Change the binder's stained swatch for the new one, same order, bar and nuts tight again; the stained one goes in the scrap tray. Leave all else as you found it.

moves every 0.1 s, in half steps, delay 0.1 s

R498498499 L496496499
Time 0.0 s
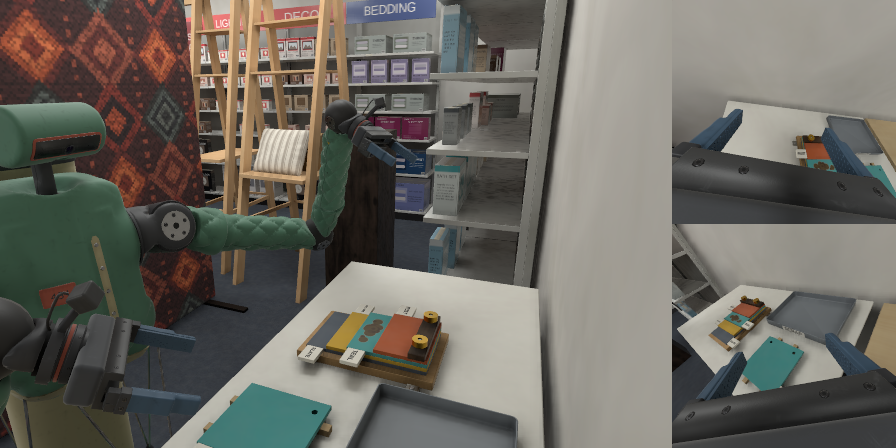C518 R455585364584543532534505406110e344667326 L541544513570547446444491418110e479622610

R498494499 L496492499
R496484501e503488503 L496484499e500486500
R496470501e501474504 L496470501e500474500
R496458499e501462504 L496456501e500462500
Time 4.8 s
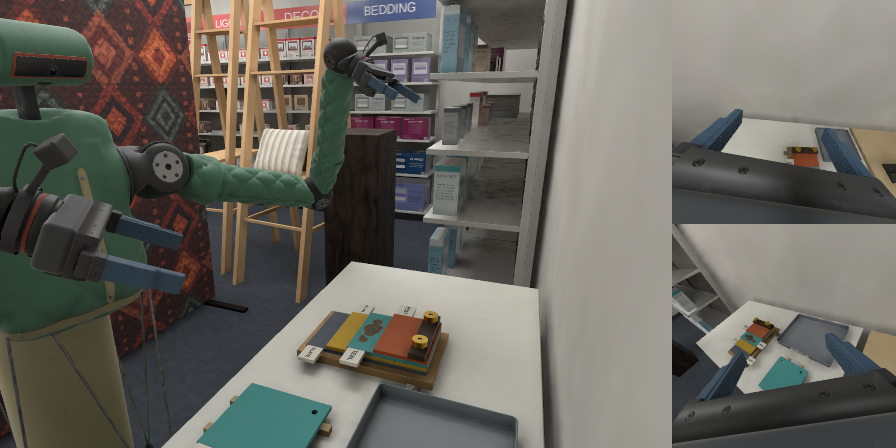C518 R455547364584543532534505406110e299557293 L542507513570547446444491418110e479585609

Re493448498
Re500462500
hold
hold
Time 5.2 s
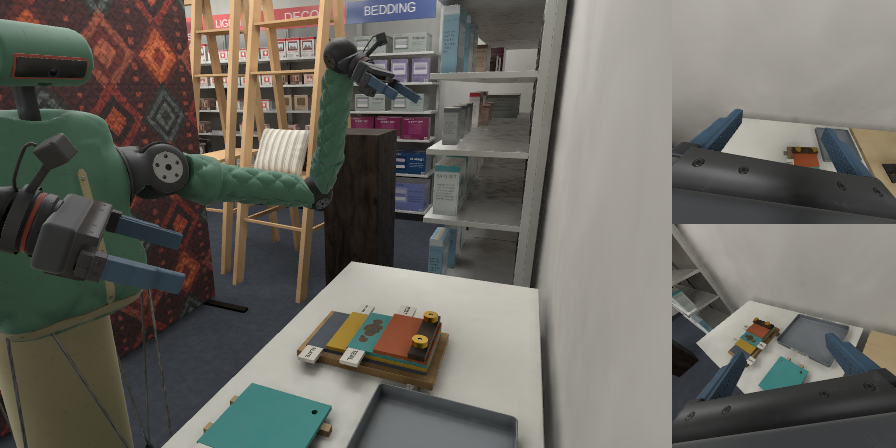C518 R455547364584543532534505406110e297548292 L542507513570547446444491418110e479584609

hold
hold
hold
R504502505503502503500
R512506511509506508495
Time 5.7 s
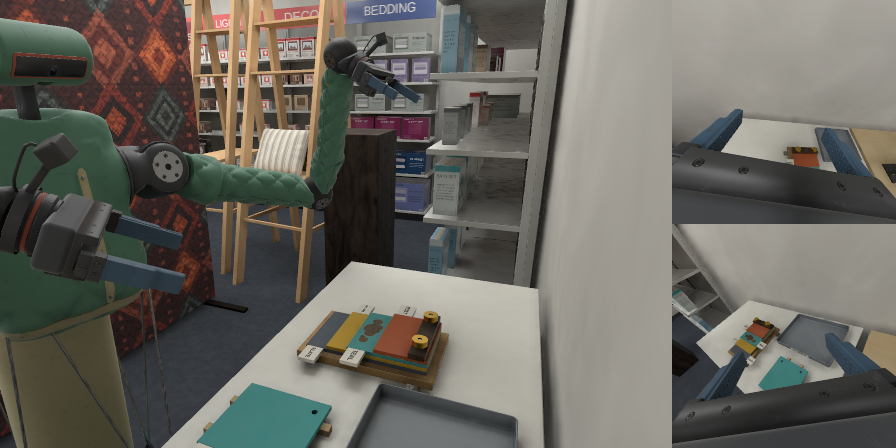C518 R455547364584543532534505406110e298549292 L542507513570547446444491418110e479585609

R525516522515510516500
R539524532523516527493
R555534544529524535500e608490505
R564542554533532540494e627484512
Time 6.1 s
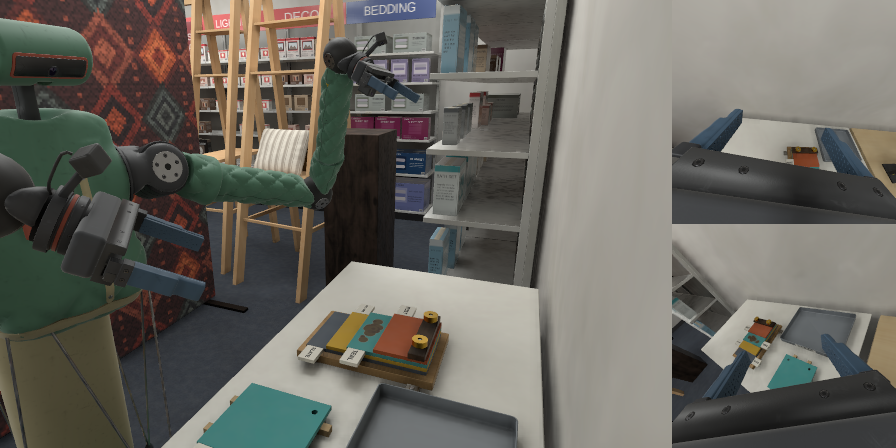C518 R462552369580551531523523405099e313548292 L542507513570547447444491418110e479585609

R570546558535538546500e639488519
R570544558535540546494e640490527
R573546562533544547500e647490537
R572546560530546545494e643490545
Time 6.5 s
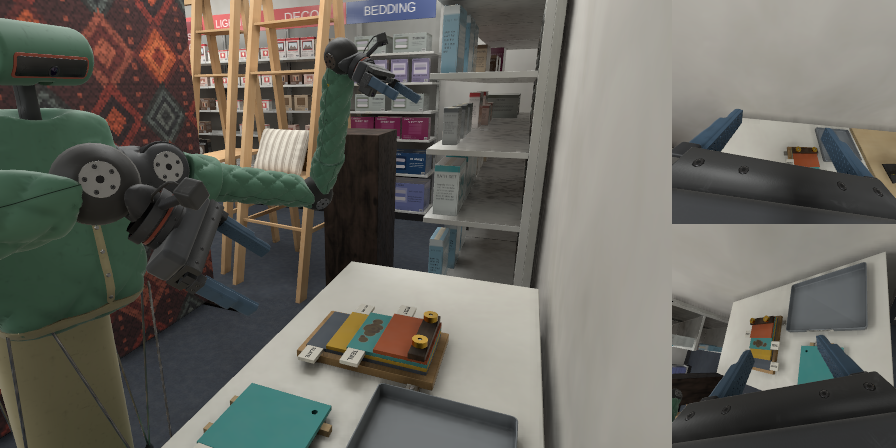C518 R478562381568568526485548414087e341545297 L542507513570547447444491418110e479584609

R573546562528548544500 L494494500
R573546562525552543494
R570546560523554541500
R573544562520556540494e632492577
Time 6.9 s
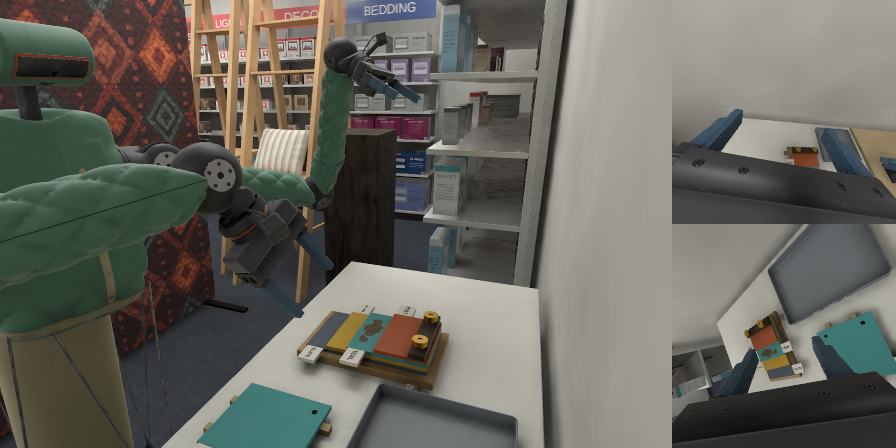C518 R495573394552583520440552439075e370543309 L542507513570547447444491418110e479584610

R572544558516558539500
R572544560513560538494
R572542560511562536500
R570542560508562533494
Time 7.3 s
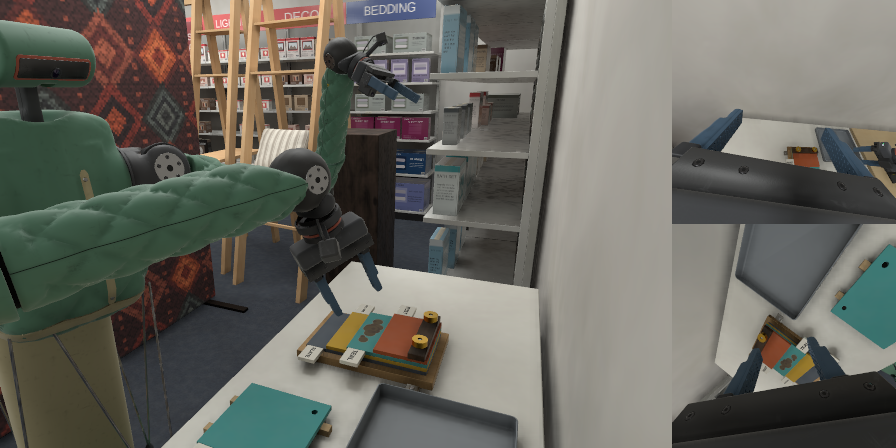C518 R511583407533594513409535478063e395541326 L542507514570547447444491418110e479584610

R570542560505562532500
R572542560501564531495
R572540558498564530500
R567540555495560526497
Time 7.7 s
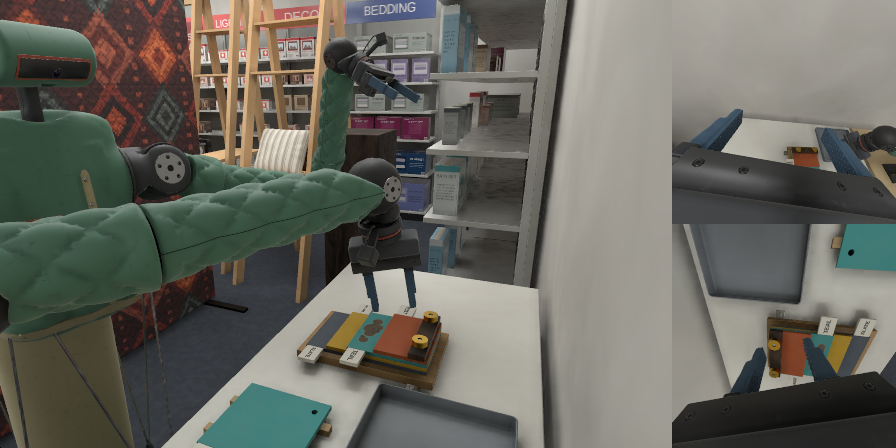C518 R528593419513599505404511524052e417542350 L542507513570547447444491418110e479583610

R548546540496544520500
R529548527495530512500
R513542509497516505500
R502528501
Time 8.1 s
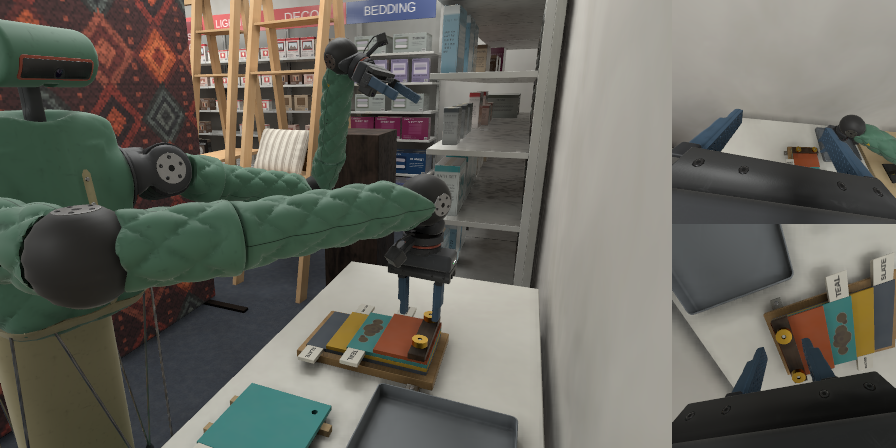C518 R538604427500600500414500551049e426546366 L542507514570547446444491418110e480583610

R498514499
hold
hold
hold
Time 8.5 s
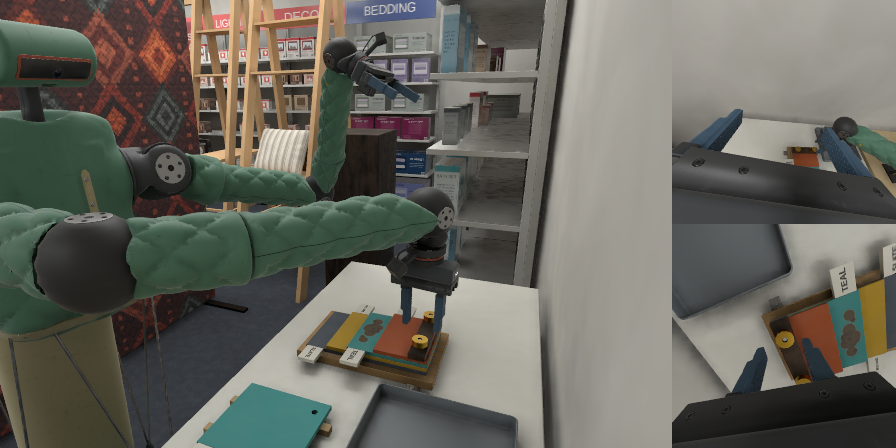C518 R538607427500600500414500552049e426547366 L541507513570547447444491418110e479583610

hold
hold
R495494497
R493492498
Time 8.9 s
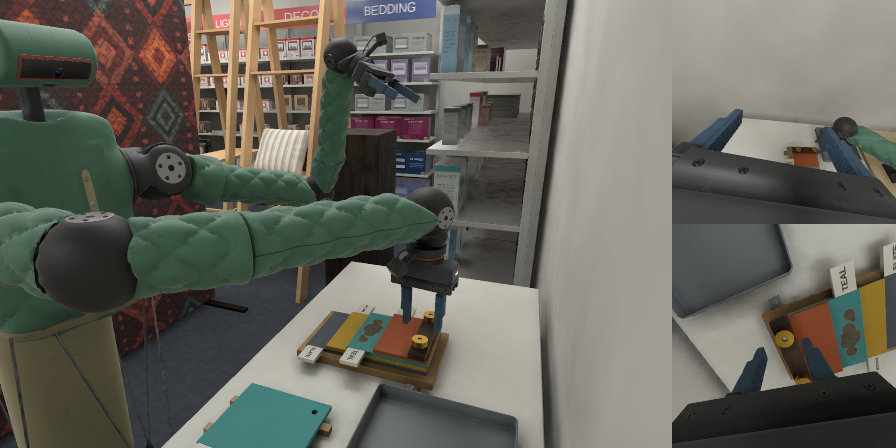C518 R538607427500600500414500552049e426547366 L542507514570547446444491418110e479583610

hold
hold
R496498499
R496510499
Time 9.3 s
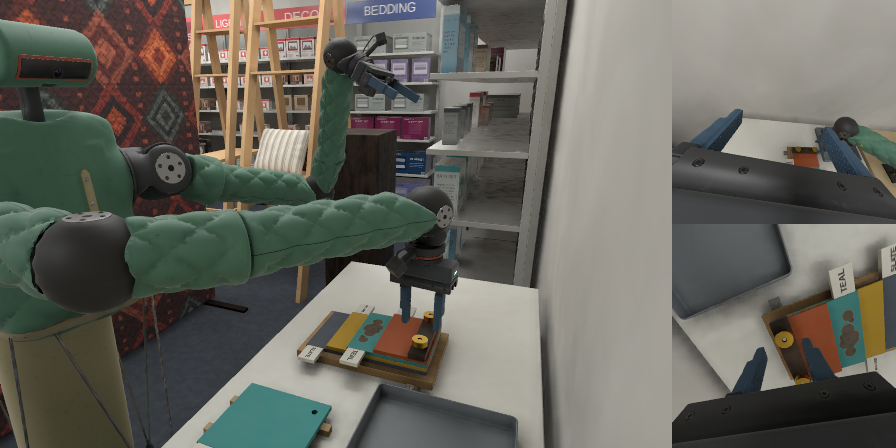C518 R538606427500600500414500552049e426547365 L542507513570547446444491418110e480583610

R496522499500500500497
R496532501
R496536501
R496534501
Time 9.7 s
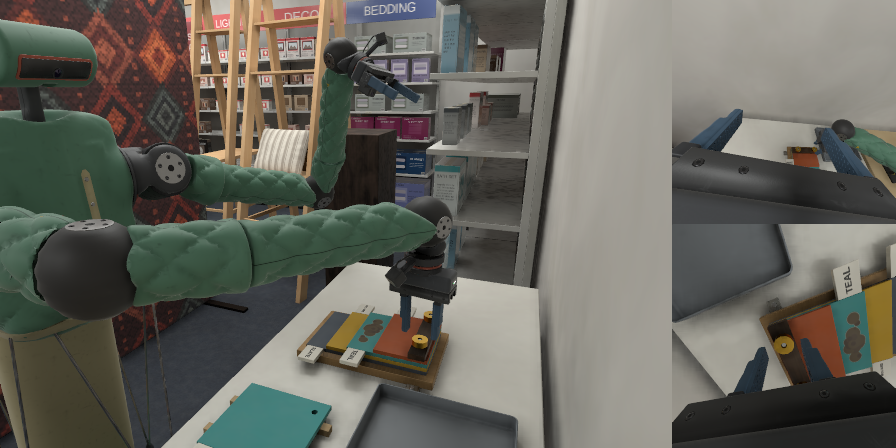C518 R537613427500600500414500552046e426550365 L542507513570547446444491418110e479583610

R498524499
R498510499
hold
hold
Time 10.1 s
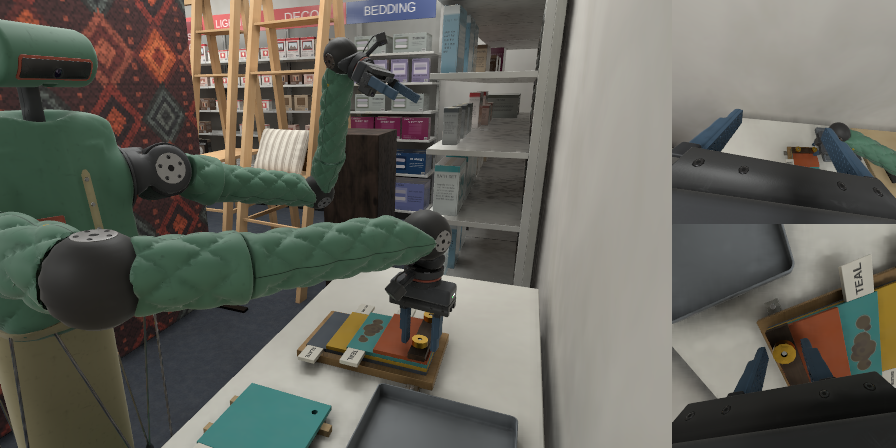C518 R537617427500600500414500552046e426552365 L542507513570547446444491418110e479583610

R496496501500500500460
R496496501500500500460
R496496501500500500460
R496496499500500500490
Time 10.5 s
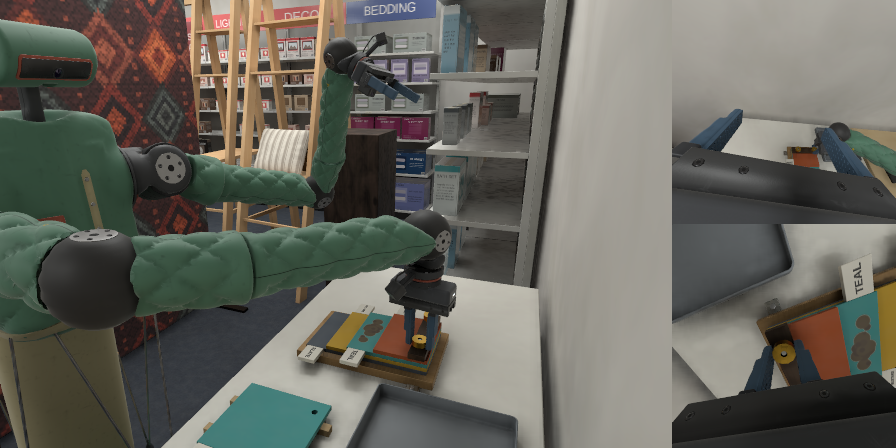C518 R538617427500600500414500552029e426552365 L542507513570547446444491418110e480583610

R496496499500500500490
R496496499500500500490
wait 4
R496496499500474500500
R496496499500442500500
R496496499500416500500
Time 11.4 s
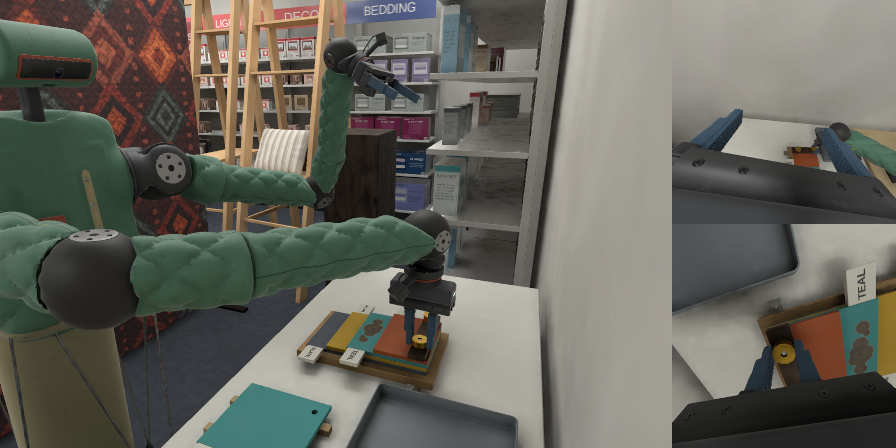C518 R538617427500600500406500533029e426552366 L542507513570547446444491418110e480583610

R498496499500398500500
R498496499500390500500
R498496499500388500500
R498496499500388500500
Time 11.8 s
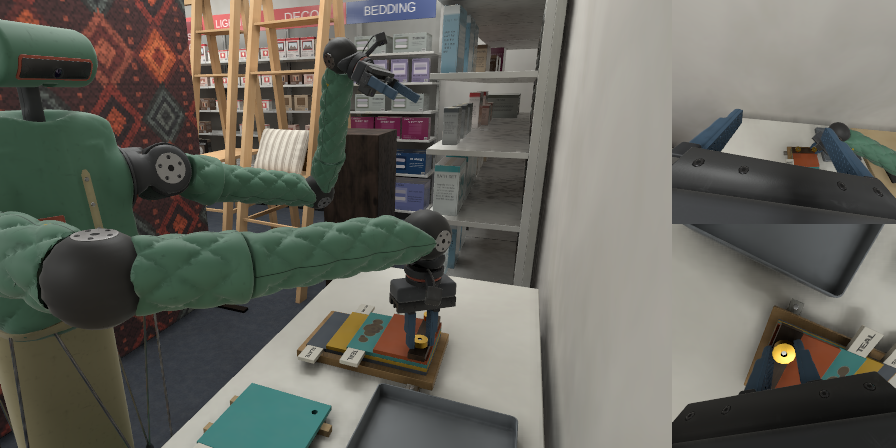C518 R538617427500600500409500458029e426552366 L541507513570547446444491418110e480583610

R498496499500388500500
R498496499500388500500
R498496499500390500500
R498496501500392500500
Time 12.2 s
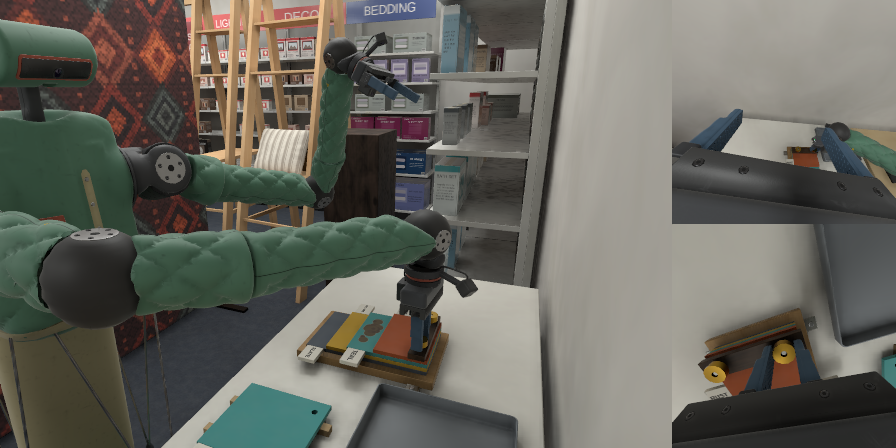C518 R538617427500600500470500405029e426552366 L541507513570547446444491418110e480583610

R498496501500390500500
R498496501500386500500
R498496501502388499500
R498496501502388499500
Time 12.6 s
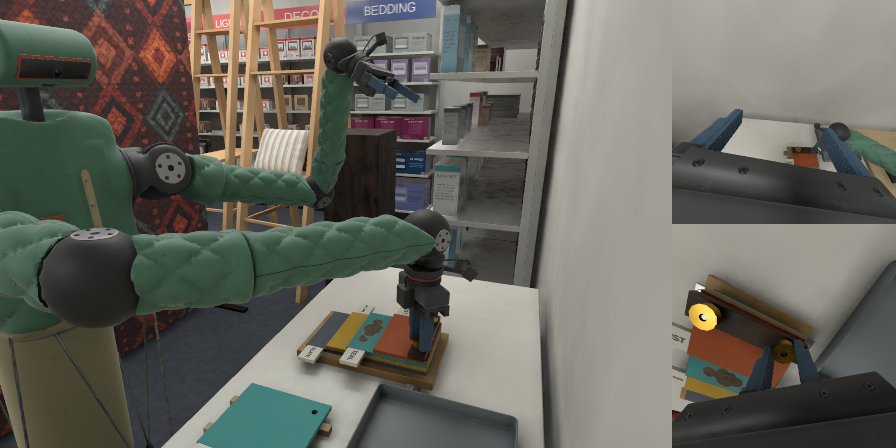C518 R538617427500600500549500413029e426552366 L541507513570547446444491418110e480583610

R498496501500390500500
R498496501500390500500
R496496501500390500500
R496496501500388500500
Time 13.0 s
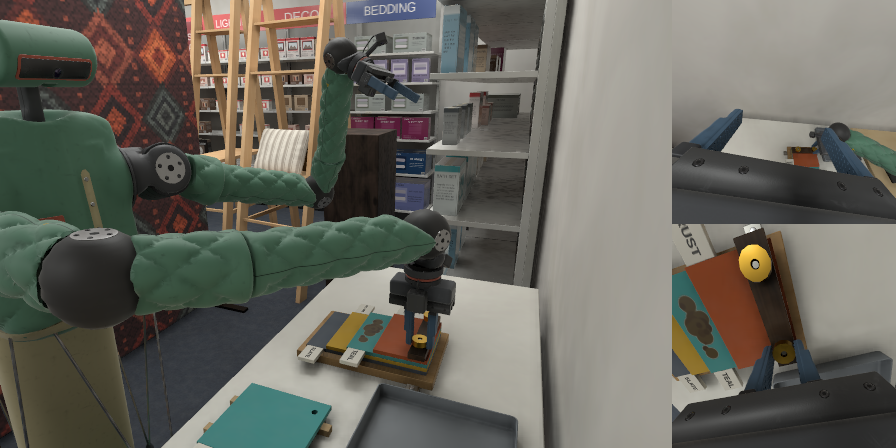C518 R538617427500600500597500477029e426552366 L542507513570547446444491418110e480583610

R496496501500390500500
R496496501501390502500
R496496501501390502500
R496496501500390500500
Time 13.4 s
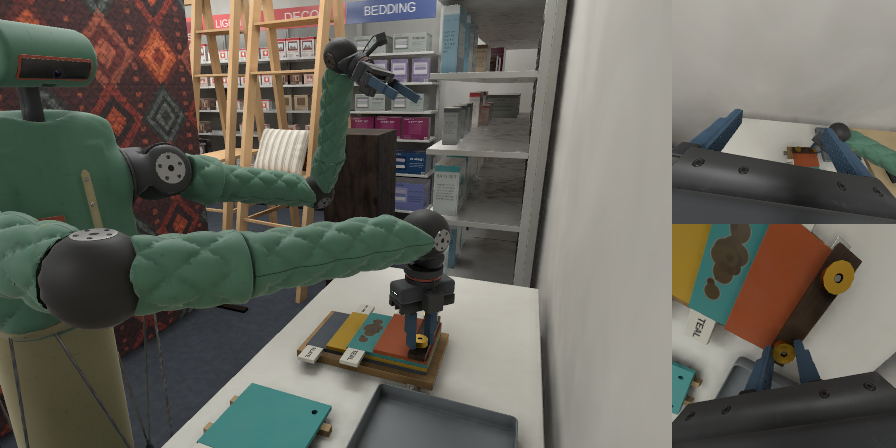C518 R538617427500600500583500555029e426552366 L542507513570547446444491418110e480583610

R496496501500390500500
R496496501500390500500
R496496501500394500500
R496496501500418500500
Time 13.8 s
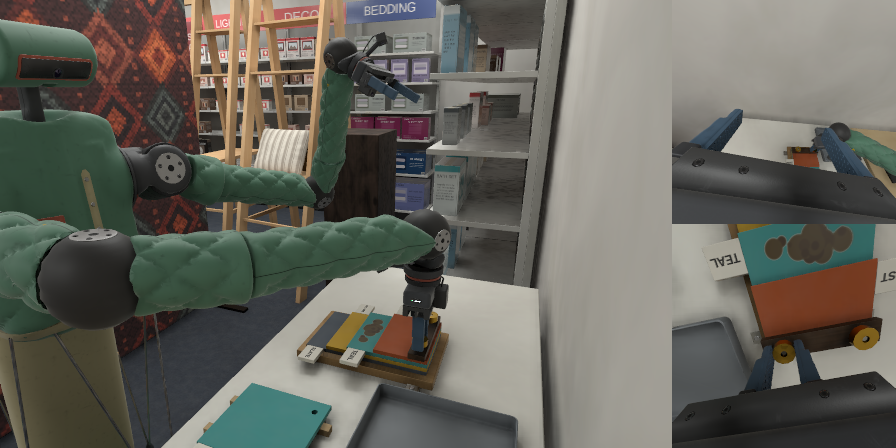C518 R538617427500600500518500598029e426552365 L542507513570547446444491418110e480583610

R496496501500448500512
R496496501500474500500
hold
hold
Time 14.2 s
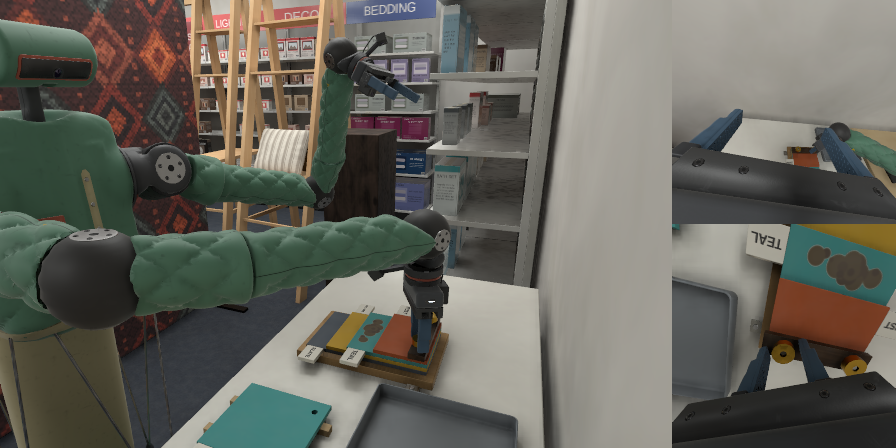C518 R537617428500600500493500600041e426552366 L541507514570547446444491418110e479583610

R498496499500506500500
R498496499500528500500
R496498499500554500500
R496498499500582500500
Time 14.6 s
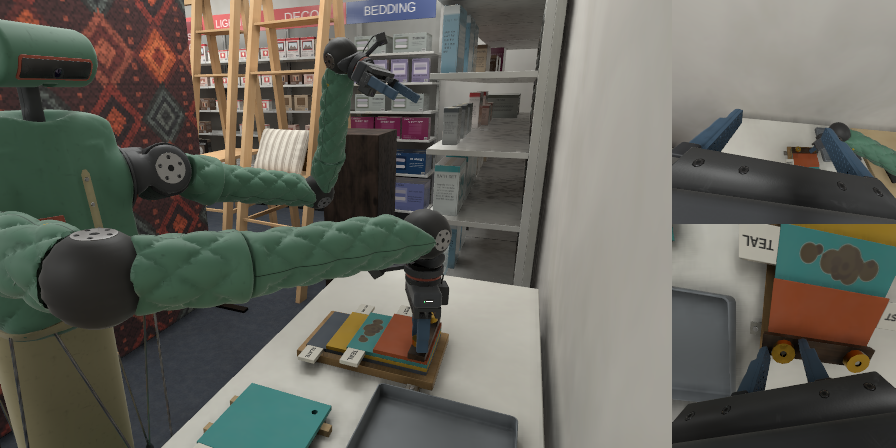C518 R537617428500600500514500599041e426552366 L542507513570547446444491418110e480583610

R498496499500600500500
R498496501500610500500
R496496501500612500500
R498496501500610500500
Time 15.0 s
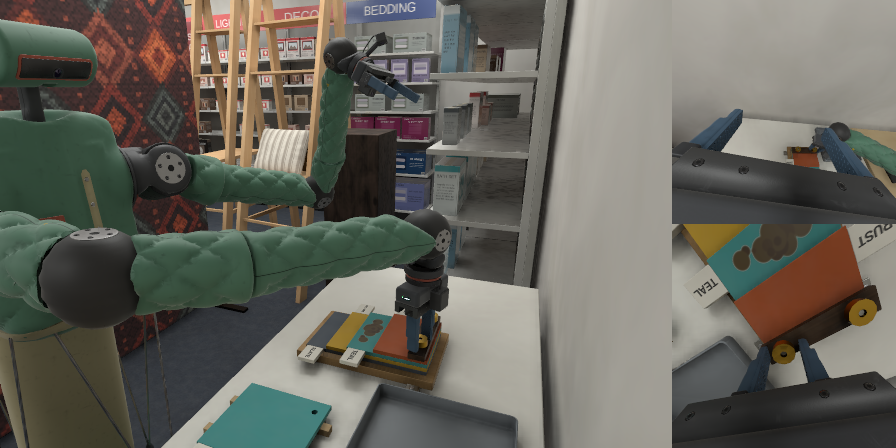C518 R537617428500600500580500560041e426552366 L542507513570547446444491418110e479583610

R498496499500610500500
R498496499500612500500
R498496499499608498500
R498496501499608498500
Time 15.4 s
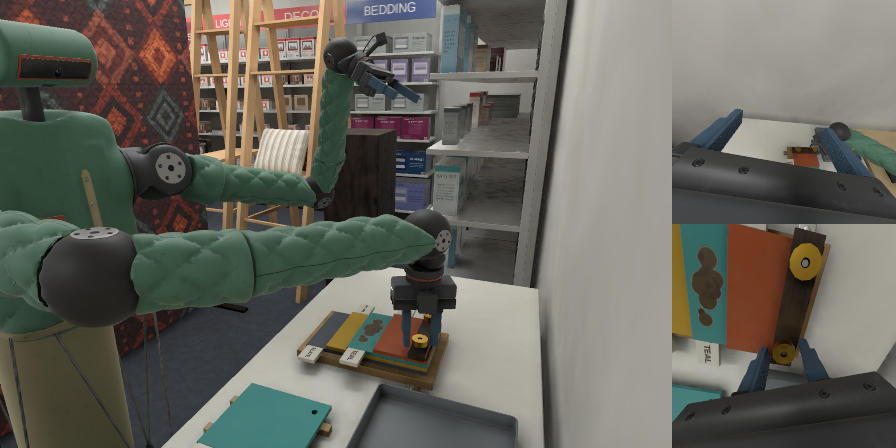C518 R538617427500600500599500483041e426552366 L542507513570547446444491418110e479583610

R498496499500610500500
R496496499500612500500
R496496499500612500500
R498496499500610500500
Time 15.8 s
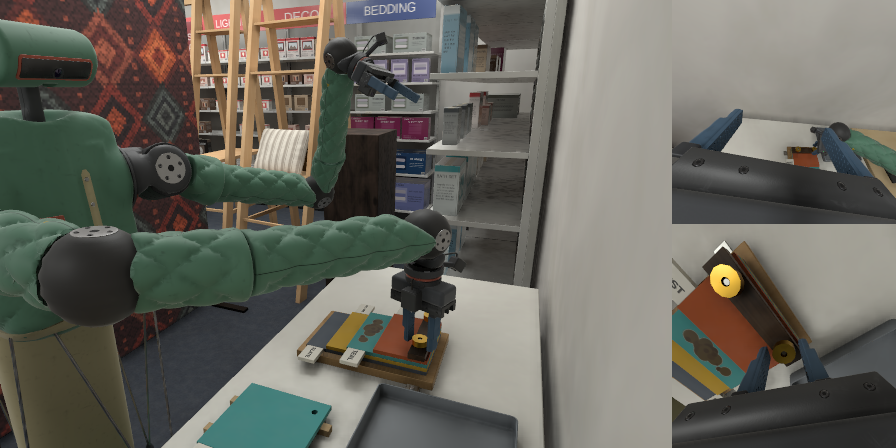C518 R538617427500600500555500416041e426551366 L542507513570547446444491418110e479583610

R498496499500610500500
R496498501500610500500
R496498501500612500500
R496496499500610500500e507516517
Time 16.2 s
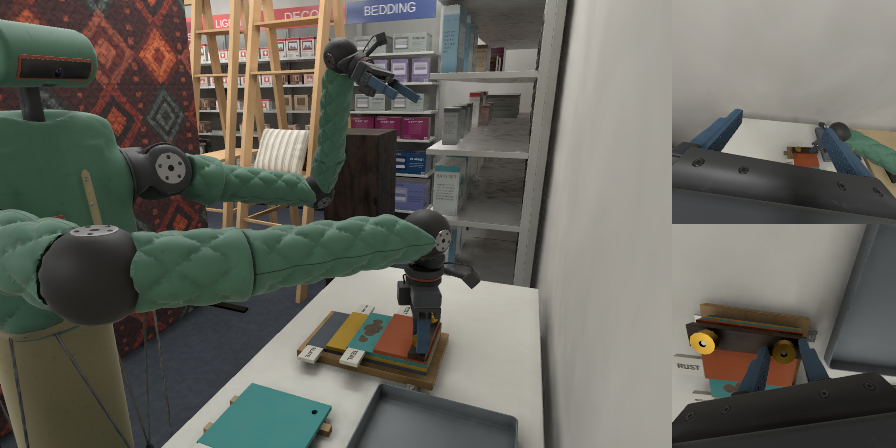C518 R538617427500600500476500403041e426551366 L542507513570547446444491418110e479583610

R498496499500610500500
R496496499500614500500
R496496499500612500500
R496496499500612500500
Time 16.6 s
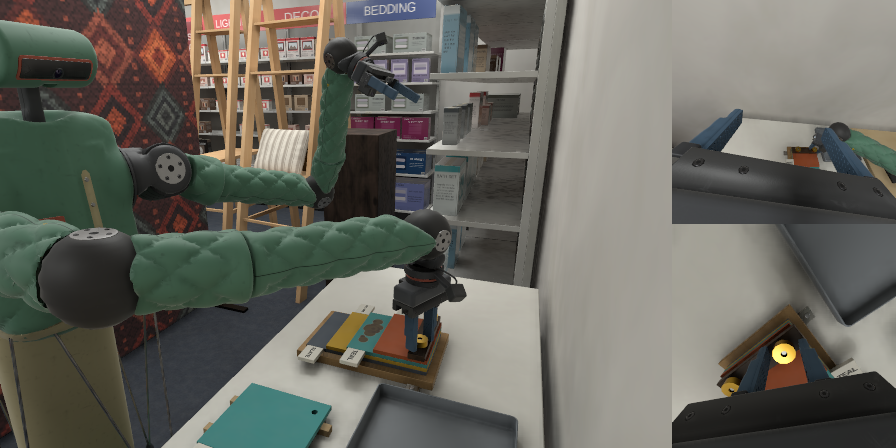C518 R537617427500600500412500452041e426552365 L542507513570547446444491418110e480583610

R496496499498610501500
R496496499498610501500
R498496501500604500500
R498496501500582500500
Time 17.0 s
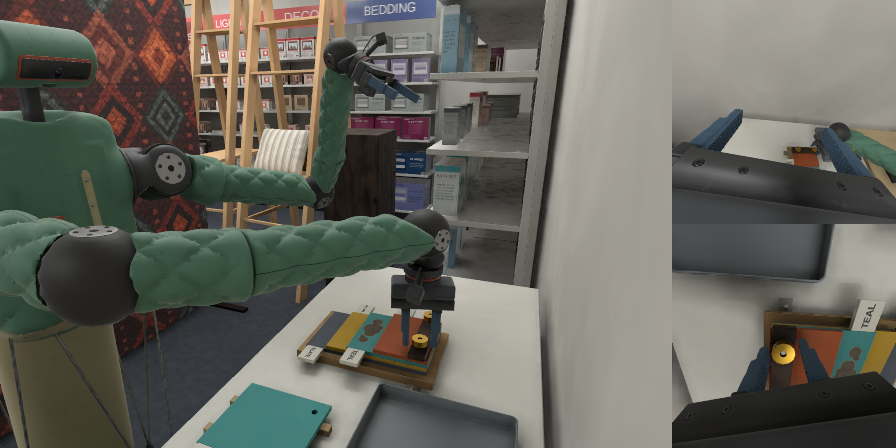C518 R537617427500600500405500530041e426551366 L542507513570547446444491418110e480583610

R496496501500552500500
R496498499500524500500
hold
hold
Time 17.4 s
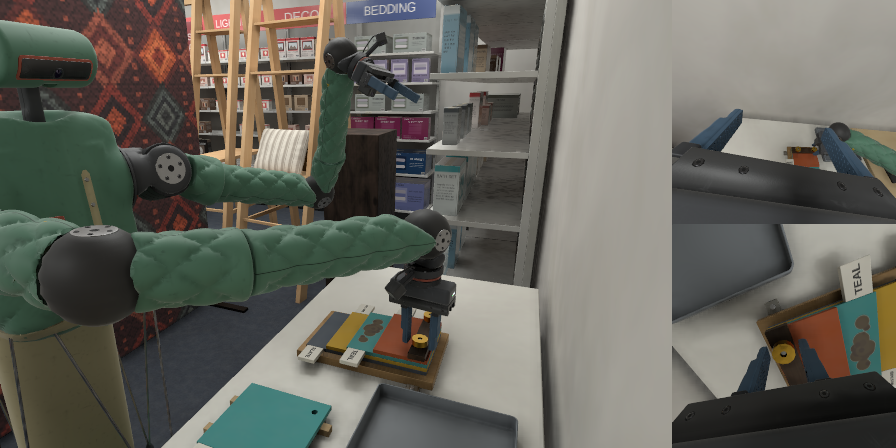C518 R537617427499600500414500551041e426551366 L542507513570547446444491418110e480583610

R496496501500500500500
hold
R498496501499500498460
R498496499
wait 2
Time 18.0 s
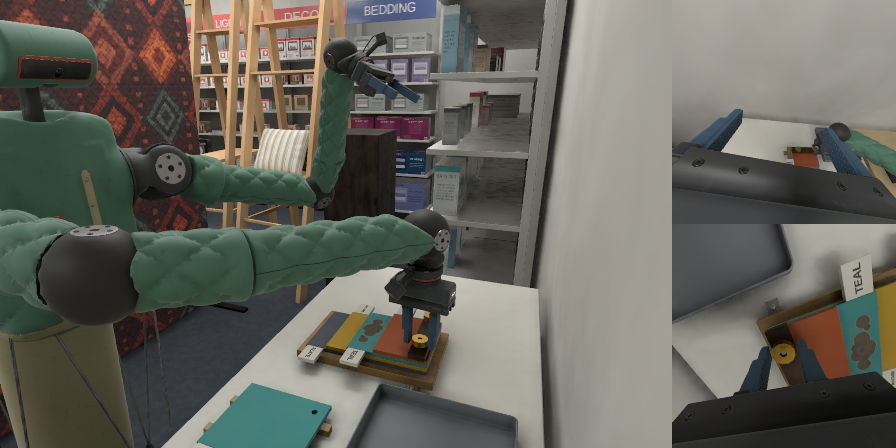C518 R538617427500600500414500552029e426551366 L542507513570547446444491418110e480583610

R496496499500496500500
R496496499500472500500
R496496499500444500500
R496496499500418500500
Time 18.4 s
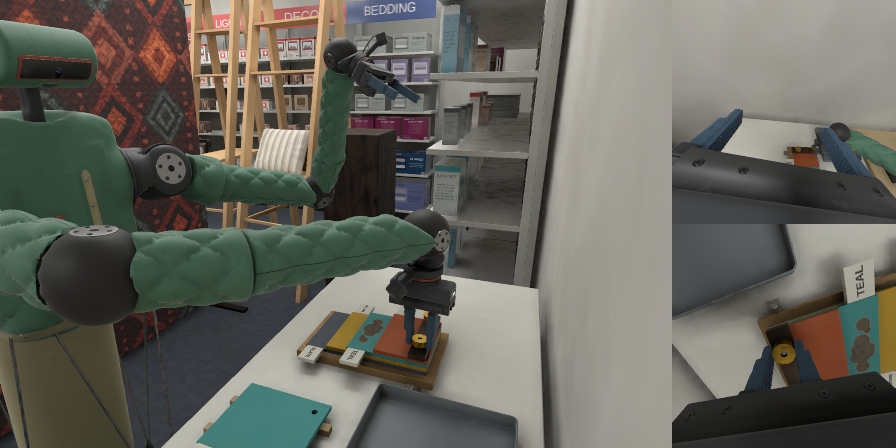C518 R538617427500600500408500540029e426551365 L542507513570547446444491418110e480583610

R496496499500398500500
R496496499501388502500
R496496499501388502500
R498496501500390500500
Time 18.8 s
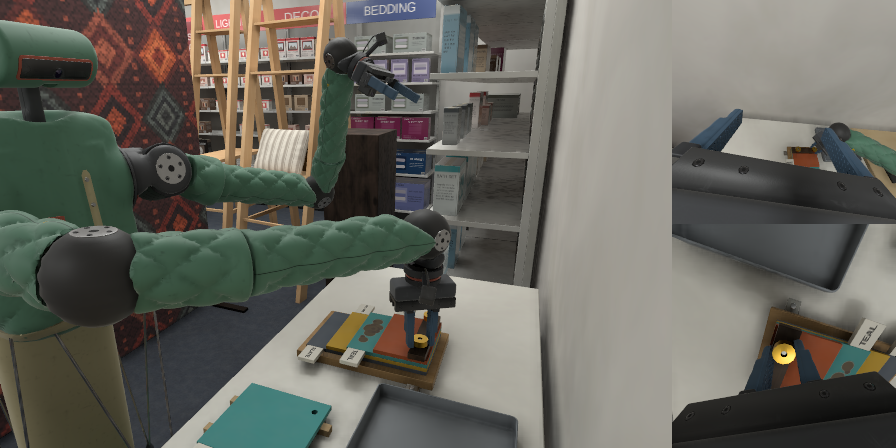C518 R538617427500600500405500468029e426551365 L542507513570547446444491418110e480583610

R498496501500388500500
R498496501500388500500
R498496501500388500500
R498496501500390500500
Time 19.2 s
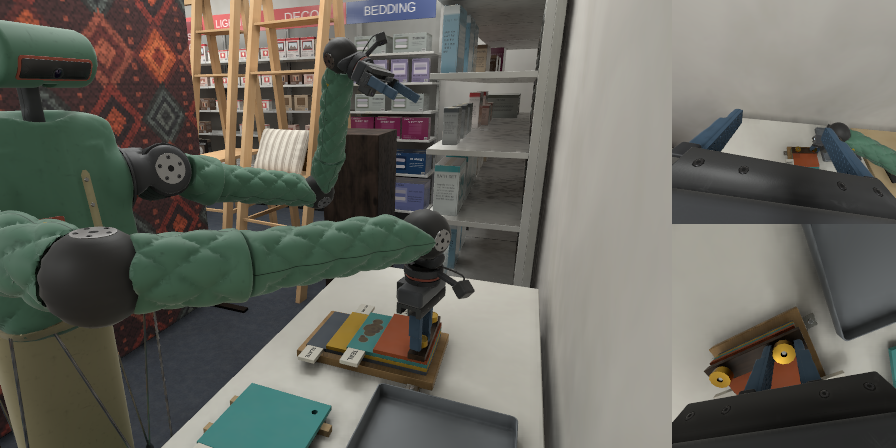C518 R538617427500600500460500408029e426552366 L541507513570547446444491418110e480583610

R498496501500388500500
R498496501500390500500
R498496501500390500500
R496496501500388500500
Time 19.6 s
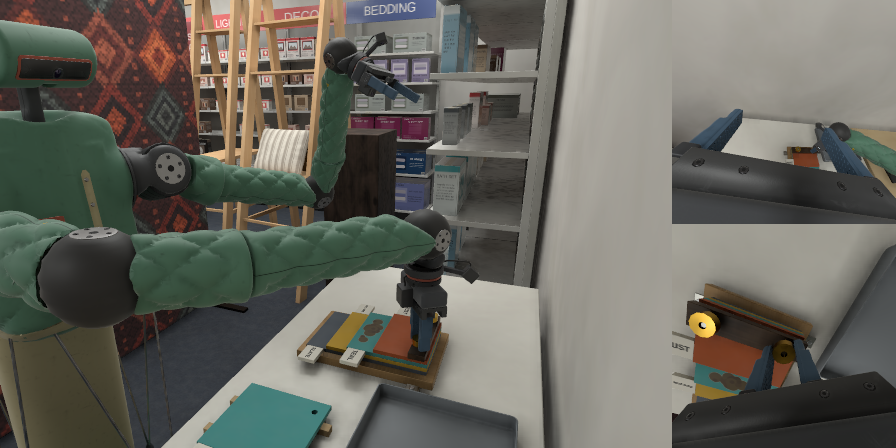C518 R538617427500600500539500408029e426552366 L541507513570547446444491418110e480583610

R496496501500386500500
R496496501500388500500
R496496501500390500500
R496496501500390500500
